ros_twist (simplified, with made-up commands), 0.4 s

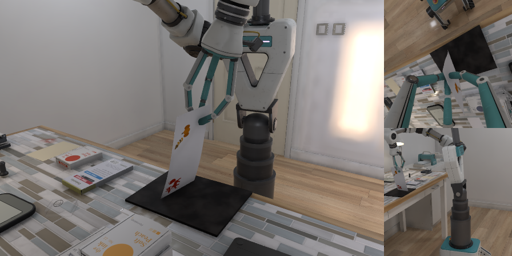R 489 10 988, -1 -32 -95, 89 43 -16, 0, tips 0 -4 201, 5 5 201, -5 2 201. Base. Camera 1022 288 1168, -83 -46 -32, -48 88 -2

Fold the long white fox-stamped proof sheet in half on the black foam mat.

twist: {linear: {x: 0.000, y: 0.001, z: -0.004}, angular: {x: -0.06, y: 0.00, z: 0.02}}
gripper: {position: 0.015}
thumb: {thumb_x: 0.000, thumb_y: 0.000, thumb_z: 0.000}
index: {index_x: 0.000, index_y: 0.000, index_z: 0.000}
middle: {middle_x: 0.000, middle_y: 0.000, middle_z: 0.000}
cmd_vel: {linear: {x: 0.000, y: 0.000}, angular: {z: 0.000}}
